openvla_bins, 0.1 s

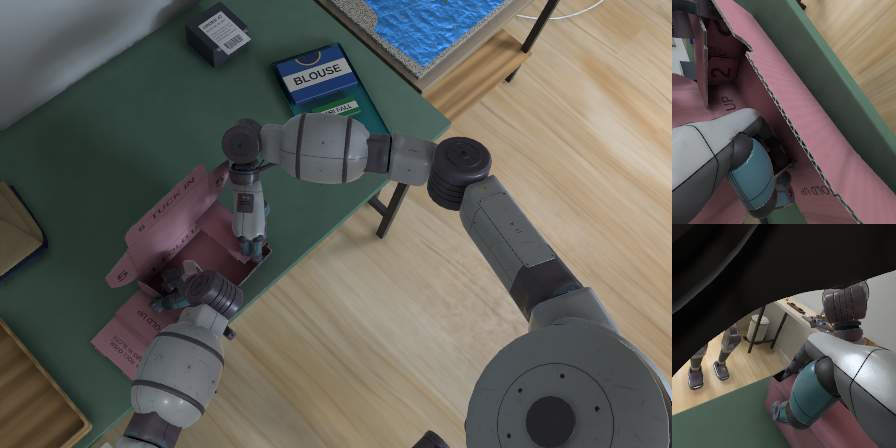R -172 47 1539, 4 54 84, -11 84 -53, 18, tips 22 31 153, 23 86 154, 8 54 90. L -396 156 1519, -85 33 41, -14 61 -78, 1, tips 23 -36 137, 29 -59 131, 9 -56 79. Base. Camera 1509, 11 -39 -91

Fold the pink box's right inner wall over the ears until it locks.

128 128 126 119 126 131 48 128 123 129 128 131 128 128 128 129 128 128 128 128 128 128 0 128 128 128 128 128 128 128 128 128 128 128 128
